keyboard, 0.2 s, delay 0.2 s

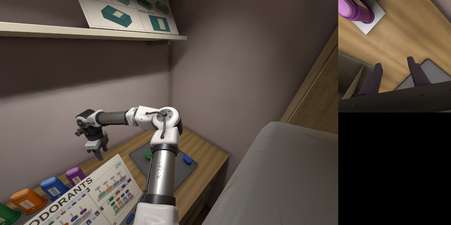R -350 492 403, -1 100 0, -9 0 100, 50. Base. Head -42 31. Camera 653, 0 51 86, 100 0 0

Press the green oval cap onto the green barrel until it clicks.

> d52 w25 e16
